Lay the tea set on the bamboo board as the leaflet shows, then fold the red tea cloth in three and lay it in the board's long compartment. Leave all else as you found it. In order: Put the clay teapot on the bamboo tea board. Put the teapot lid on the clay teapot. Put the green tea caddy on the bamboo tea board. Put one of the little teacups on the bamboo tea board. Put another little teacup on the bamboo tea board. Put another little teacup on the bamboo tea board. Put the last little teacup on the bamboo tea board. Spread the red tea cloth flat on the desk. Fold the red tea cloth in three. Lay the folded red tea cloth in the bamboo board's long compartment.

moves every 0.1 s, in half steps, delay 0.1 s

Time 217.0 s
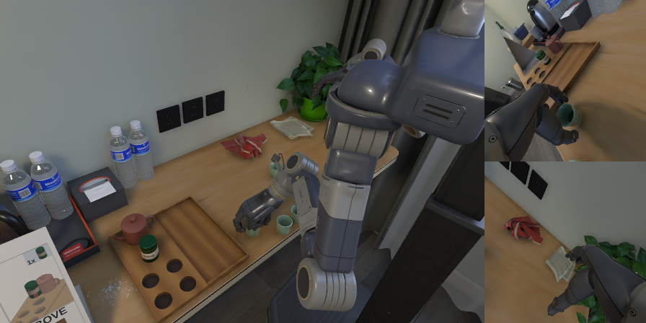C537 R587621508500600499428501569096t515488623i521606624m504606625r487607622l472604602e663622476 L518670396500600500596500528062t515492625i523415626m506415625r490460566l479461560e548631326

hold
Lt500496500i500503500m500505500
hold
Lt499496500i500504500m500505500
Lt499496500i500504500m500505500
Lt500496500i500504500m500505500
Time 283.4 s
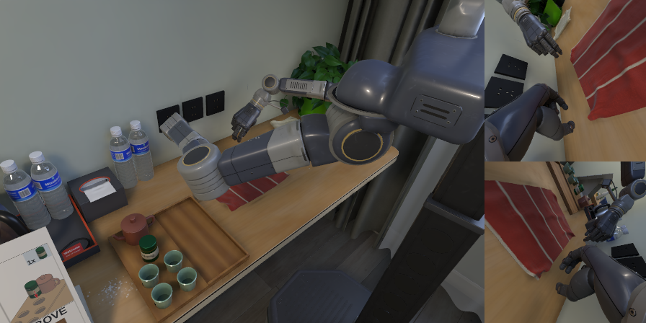C537 R508662504472594519443500418026t515526625i524567625m506567625r490540566l478539559e608609496 L463662466472594519443500418014t515474624i515432626m506456574r490459566l479461559e488596367

R502500499
hold
hold
Lt500504501i500495501m500500504
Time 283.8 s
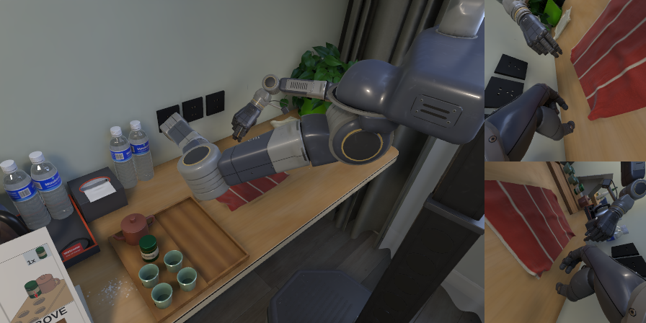C537 R508662505472594519443500418026t515526625i524567625m506567625r490540566l478539559e608609496 L463662466472594519443500418014t515474624i515432626m506456574r490459566l479461559e488596367

Lt500515502i500486502m499495523
Lt500527501i503472501m498472544
Lt500531498i507469498m497449544
Lt500524497i507479497m500445525
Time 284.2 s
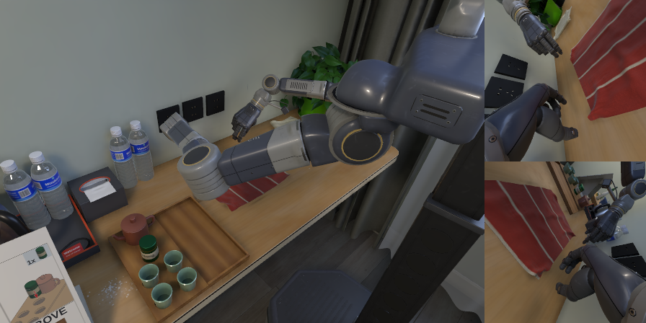C537 R508662505472594519443500418026t515526625i524567625m506567625r490540566l478539559e608609496 L463662466472594519443500418053t515494626i517410628m504442611r490459566l479461559e488596367

Li505490497m502469506
Lm503484500
hold
Lm501495500
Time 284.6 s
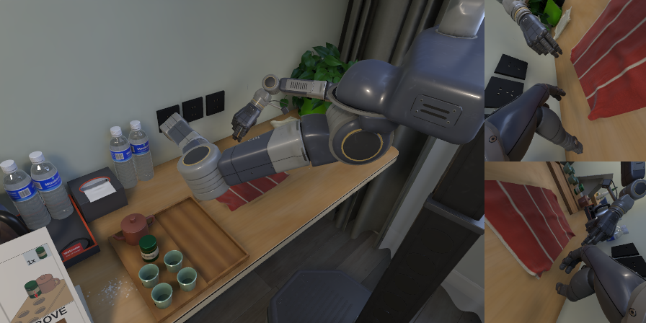C537 R508662505472594519443500418026t515526625i524567625m506567625r490540566l478539559e608609496 L463662466472594519443500418096t515512623i523395624m506396626r490459566l479461559e488596367

hold
R503498496t500497500i500503500m500503500 L504498500t500492501i500506501m500503499
R509496482499504498500t500491500i500510500m500510500 L512498505499500498500t500483502i500516502m500512500
R515496465498508496500 L522496511497502495500t500484501i500515501
R526496443494512494500m500506500e529512498 L538494521495502491500t500487500i500512500m500512500
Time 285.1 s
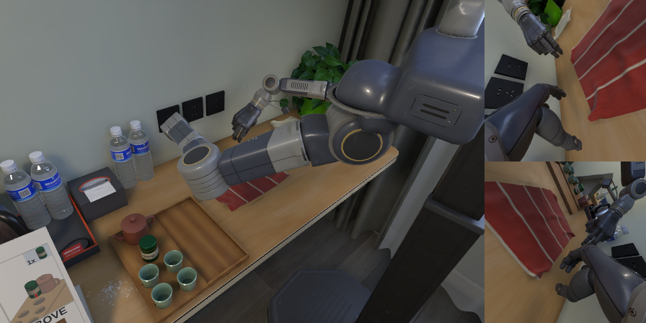C537 R509662503473594519442500418033t515523625i524571625m506571625r490540566l478539559e609610496 L464662467472594519443500418089t515504624i523402625m506399625r490459566l479461559e488596367

R533494426492516489500 L549492528493500490500t500489500i500510500m500512500
R538492414489518488500 L558492533492502489500t500494500i501511500m500512500
R540492409489520488500t500499500 L561492533491502487500t500494500i501504500m500512500
R540494409489520488500 L559492534491502487500i500505500m500505500e503486548
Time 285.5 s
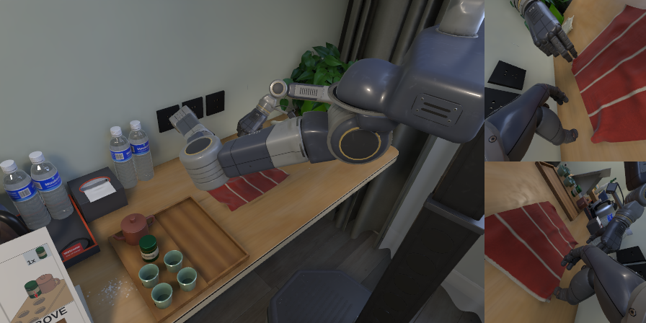C537 R514661491480597517435500424044t515517625i524577625m506577625r490540566l478539559e616613495 L472661471478596515442500418060t515490624i523416626m506413625r490459566l479461559e488595373

R540494409487520489500 L559492534491502487500t500497500m500505500
R540494409485520490500e522522482 L559492534491502487500t500501500i500501500m500501500
R540492409485520490500 L561492533491502487500t500496499i500502499m500504499r500500499
R538492414488518490500 L555492532491500487500t500498500i500501500m500501500
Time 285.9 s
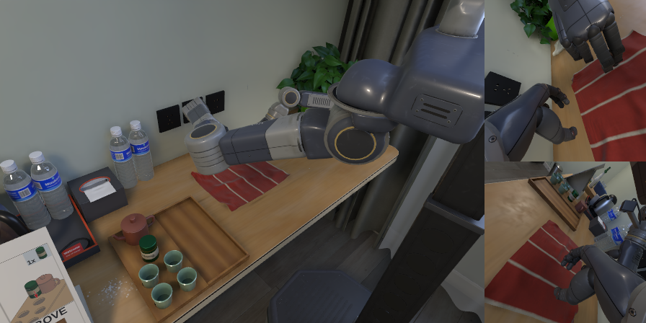C537 R523660470491599511424500435045t515517625i524577625m506577625r490540566l478539559e622619490 L485660479489599508441500419048t515486624i524422626m506422626r490459566l479461559e489592383

R534494423488516490500 L551494527492500489500t500495500i500503500m500503500
R527496440490512494500 L539494522494502492500t500500501i500500501m500499500
R517498459494510497500 L526496515497502495500m500499500
R509498479 L514498506498500496500t500501500i500499500m500499500
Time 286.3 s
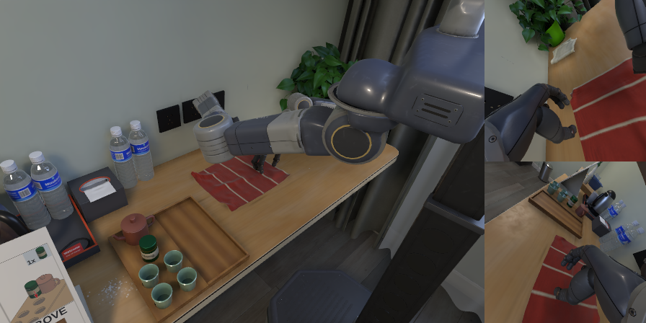C537 R532659451499600502416500446045t515517625i524577625m506577625r490540566l478539559e626625484 L498659486499600501440500420043t515482624i524424626m506424625r490459566l479461559e493592392

R504498491499500498500
hold
hold
R502514504 L503510501
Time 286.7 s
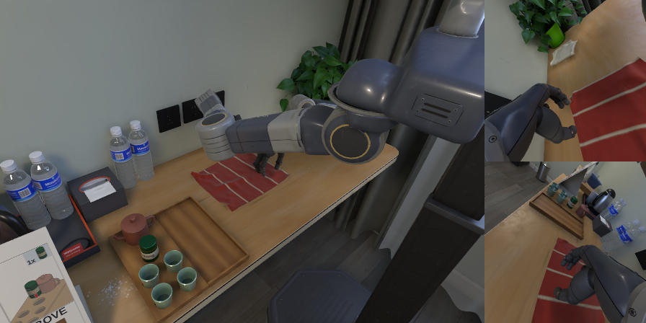C537 R533659448500600500415500448045t515517625i524577625m506577625r490540566l478539559e626626483 L500659487500600500440500420045t515483625i524423626m506423625r490460566l479461559e493592394

R506528506 L505526502e509508509
R507542510 L511542503500498500500e514516513
R507550510 L511550503e520522517
R505550509500498500500 L508550502
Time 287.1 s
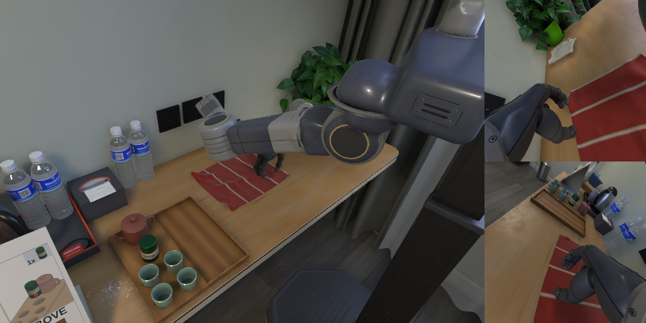C537 R533665450500600500415500448045t515517625i524577625m506577625r490540566l478539559e628627481 L501664488500600500441500420045t515483624i524423626m506423625r490460566l479461559e495594395

R505544504 L505544502
R503536501e504504495 L502534499
R502526499 L501526497
R502512499
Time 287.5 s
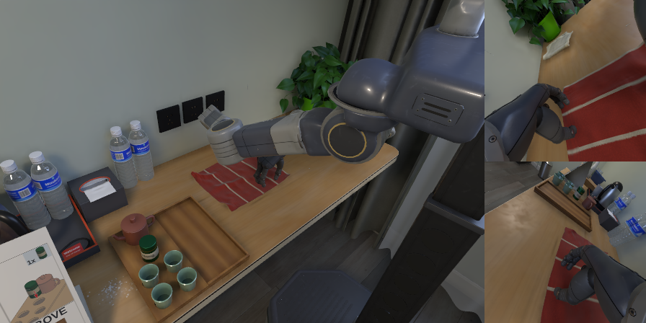C537 R534675451500600500415500447045t515517625i524577625m506577625r490540566l478539559e631629479 L502674488500600500441500419045t515483624i524423626m506423625r490460566l479461559e499599398

L504502498
hold
Ri499500500
Rt501504500i499496500m500496500 Lt500495500i500504500m500504500
Rt501505500i500495500 Li500505500
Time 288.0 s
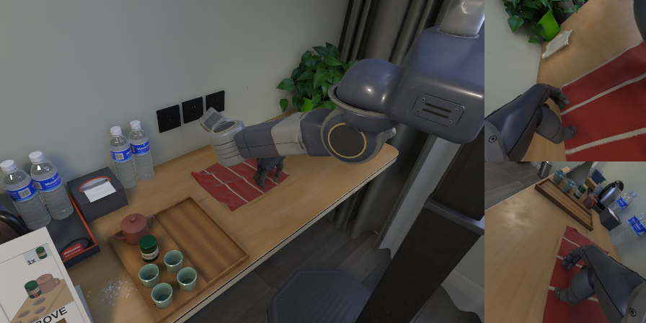C537 R534676451500600500415500447045t514517625i524577625m506577625r490540566l478539559e631629478 L501676489500600500441500419044t515483624i524424625m506424625r490460566l479461559e500600399

Ri500495500m500495500 Lt500495500i500505500m500504500
Rt500505500i500495500m500496500 Lt500495500i500505500m500504500
Rt500505500i500495500m500496500 Li500506500m500504500
Rt500505500i500495500m500496500 Lt500495500m500504501
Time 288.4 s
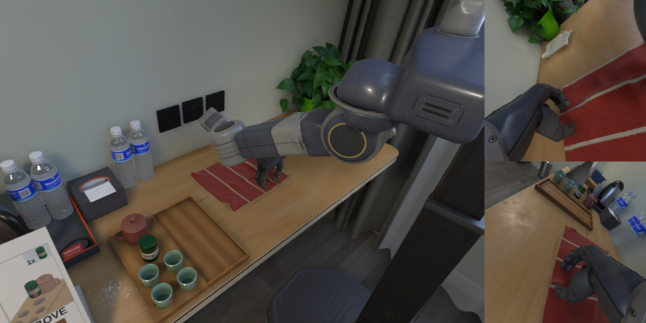C537 R534676451500600500415500447035t515521625i524571625m506571625r490540566l478539559e631629478 L502676489500600500441500419033t515478625i524429626m506429625r490460566l479461559e500600399

Rt500505500i500495500m500496500 Lt500495500i500506500m500504501
Rt500506500i500495500m500496500 Lt500495500i500506500m500505500
Rt500506500i500495500m500496500 Lt500495500i500506500m500505500
Rt500506500i500494500m500496501 Lt500495500i500506500m500505500
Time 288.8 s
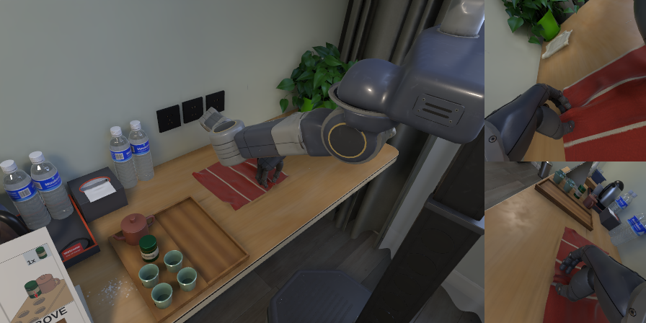C537 R534676451500600500415500447024t515526625i524565626m506566625r490540566l478539559e631629479 L502676489500600500441500419022t515472625i524436626m506435625r490460566l479461559e500600399

Rt500506500i500494500m500496501 Lt500495500i500506500m500505500
Rt500507500i500494500m500495500 Lt500495500i500506500m500505500
Rt500507499i500494499m500494499 Lt500494500i500507500m500505500
Rt500507499i500494499m500494499 Lt500494500i500507500m500505500
